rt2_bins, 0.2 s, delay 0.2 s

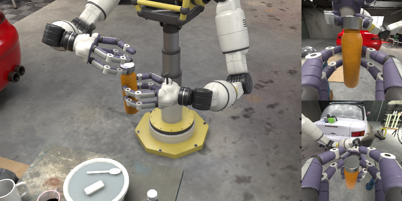R 724 210 349, -40 85 -33, 90 44 2, 50, tips 29 -38 234, 29 38 235, -29 40 235, -29 -42 235. L 721 213 202, 26 -97 0, -97 -26 1, 63, tips 29 44 234, 29 -45 234, -29 -44 234, -29 44 234. Camera 1664 1003 1010, -66 -47 -59, -56 83 -5

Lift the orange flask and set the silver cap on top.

0 126 127 125 127 129 129 192 128 128 128 128 128 128 128 128 128 128 129 128 128 128 128 128 128 128 194 128 128 128 128 128 128 128 128 128 128 128 128
